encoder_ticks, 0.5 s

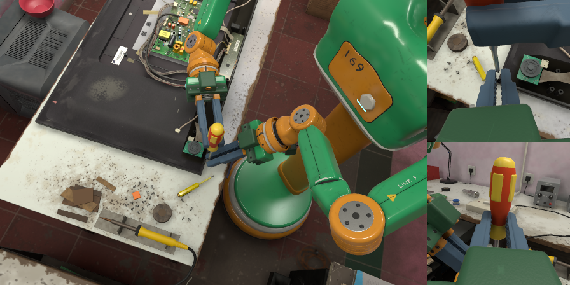R joints 45 63 -83 100 15 39 41, 377 -50 196, 34 94 1, 94 -34 -1, 17. L joints 75 9 -113 118 -160 84 -75, 369 -43 96, 66 -24 -71, -33 -94 1, 6. Torso joints 804. Camera 546 141 771, -27 -30 -92, -88 45 11
2560,2762,1107,3184,2219,2490,2513,17,2904,2150,764,3390,223,2999,1190,6,804

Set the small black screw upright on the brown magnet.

2562,2763,1108,3186,2219,2490,2514,0,2982,2231,651,3430,189,2908,1267,7,803
